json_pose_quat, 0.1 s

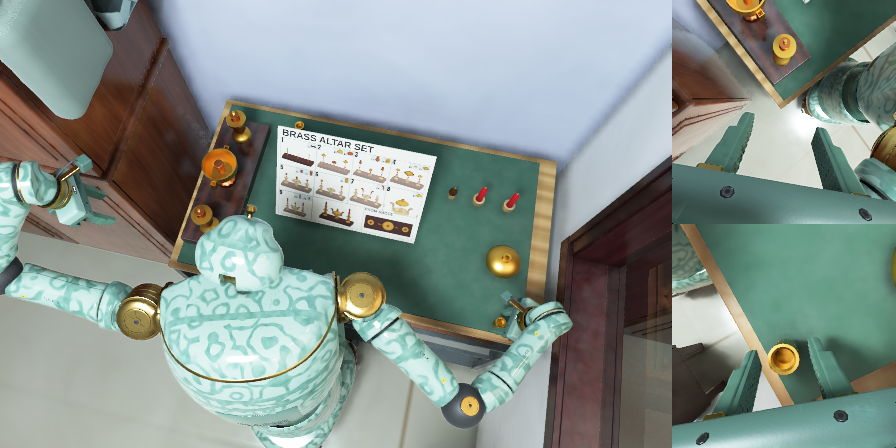R 91 -622 54, 16 25 -95, 84 -54 0, 47. L 342 311 410, 13 -29 -95, -92 -39 -1, 58. Base. Camera -115 -197 1444, 35 0 -94, -6 -100 -2
{"right": {"position": [0.091, -0.622, 0.054], "rotation": [0.072, -0.866, -0.476, -0.132], "gripper": 0.047}, "left": {"position": [0.342, 0.311, 0.410], "rotation": [0.085, 0.824, -0.543, 0.135], "gripper": 0.058}, "base": [0.000, 0.000, 0.000]}

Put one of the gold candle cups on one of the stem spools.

{"right": {"position": [0.091, -0.622, 0.041], "rotation": [0.071, -0.866, -0.476, -0.132]}}
